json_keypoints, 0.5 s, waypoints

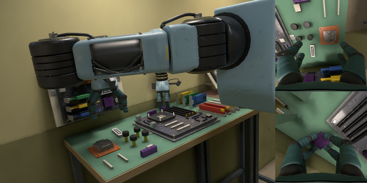R 602 -103 18, 0 0 -100, -69 73 0, 15, tips 19 -16 130, 19 15 130, -19 14 130, -19 -17 130. L 448 277 126, 0 0 -100, 14 99 0, 95, tips 19 56 131, 19 -55 131, -19 -56 131, -19 56 131. Base. Camera -227 592 350, 82 -54 -22, -57 -82 -11
{"right": {"points": [602.4, -103.1, 138.3, 614.2, -115.8, 18.3, 590.3, -90.5, 18.3], "thumb": [19.0, -16.5, 130.2], "index": [18.6, 14.6, 130.2], "middle": [-18.6, 14.4, 130.1], "ring": [-18.6, -16.9, 130.5]}, "left": {"points": [447.9, 277.1, 246.0, 456.4, 333.5, 125.8, 439.8, 219.9, 126.2], "thumb": [18.6, 55.6, 131.0], "index": [18.6, -55.5, 131.3], "middle": [-18.6, -55.8, 131.4], "ring": [-18.6, 55.8, 131.4]}, "base": [0.0, 0.0, 0.000]}

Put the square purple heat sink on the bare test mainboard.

{"right": {"points": [587.1, -100.6, 161.5, 594.3, -107.5, 41.5, 579.3, -94.2, 41.6], "thumb": [18.5, -2.6, 124.9], "index": [18.6, -6.5, 120.4], "middle": [-18.6, -6.5, 120.3], "ring": [-18.6, 5.2, 120.3]}, "left": {"points": [447.9, 277.0, 246.0, 456.5, 333.9, 125.9, 439.8, 219.6, 126.1], "thumb": [18.6, 55.7, 131.0], "index": [18.6, -55.9, 131.3], "middle": [-18.6, -55.7, 131.4], "ring": [-18.6, 55.0, 131.4]}, "base": [0.1, 0.0, 0.000]}
